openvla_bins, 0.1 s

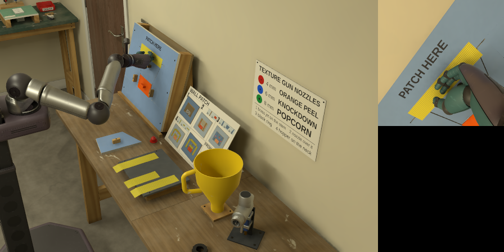R -222 -375 2469, 7 -39 92, 97 24 3, 12, tips 15 32 125, 23 61 125, 6 58 124, -10 41 66, -21 39 60. Base. Camera 1334, 1 -85 -53

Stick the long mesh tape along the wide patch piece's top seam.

121 121 138 128 128 128 40 128 128 128 128 128 128 128 129 128 128 128 128 128 128 128 128 128 128
